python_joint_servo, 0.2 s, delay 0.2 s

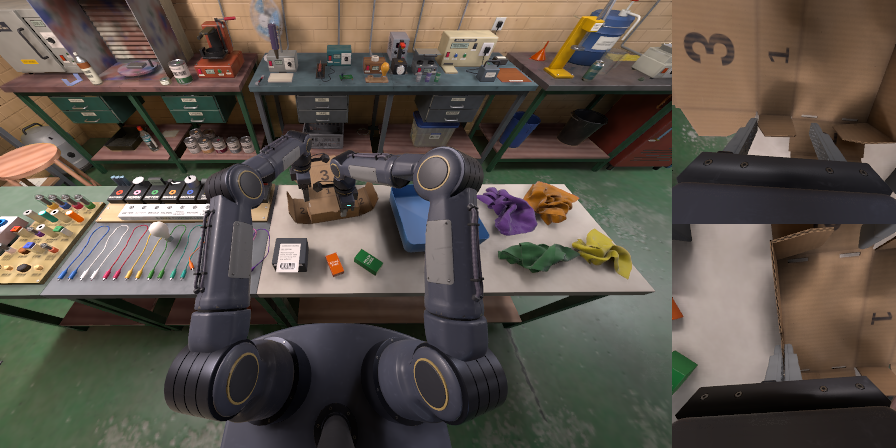R joints -12 61 13 70 -35 61 -62, 569 -26 40, 2 0 -100, 98 20 2, 2. L joints -5 71 9 39 -31 73 -61, 677 123 43, 4 1 -100, -98 -19 -4, 74. Torso joints 372. Base. Head 0 54. Camera 46 1 689, 59 0 -81, 0 -100 0
right.servo_j([-0.210, 1.065, 0.225, 1.218, -0.617, 1.065, -1.089])
right.gripper.move(0.002)
left.servo_j([-0.089, 1.243, 0.166, 0.687, -0.545, 1.271, -1.060])
left.gripper.move(0.074)
torso.move(0.372)
base.move(0.000, 0.000, 0.000)
head.move(0.001, 0.943)

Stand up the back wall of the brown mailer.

right.servo_j([-0.206, 1.083, 0.220, 1.213, -0.615, 1.063, -1.084])
right.gripper.move(0.000)
left.servo_j([-0.106, 1.114, 0.171, 0.882, -0.528, 1.260, -0.996])
left.gripper.move(0.073)
torso.move(0.371)
head.move(-0.001, 0.943)
